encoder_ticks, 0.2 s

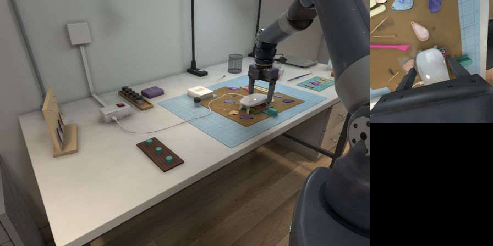R joints 54 57 58 0 65 60, 404 -470 800, 0 0 -100, -91 40 0, 84. Torso joints 416. Base. Camera 181 473 1193, 46 -74 -49, -86 -52 -3
2661,2699,2703,2048,2792,2730,84,416,0,0,2048

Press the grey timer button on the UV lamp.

2661,2704,2705,2048,2785,2730,84,416,0,0,2048
